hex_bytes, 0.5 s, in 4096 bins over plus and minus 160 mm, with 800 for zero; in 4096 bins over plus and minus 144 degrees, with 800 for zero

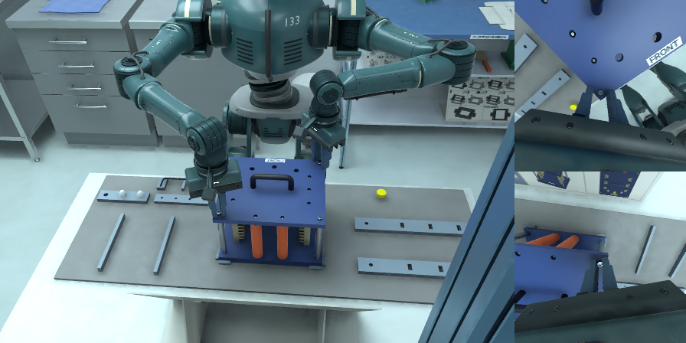R -115 725 680, 1 100 0, -97 1 -24, 9. L 129 726 840, 0 100 1, -54 -1 84, 26. Base. Camera 901, -3 67 74, 100 4 0

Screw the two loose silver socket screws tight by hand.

80D7FF7FF801803A78FFF7627986EE8008007E4C4A800800800
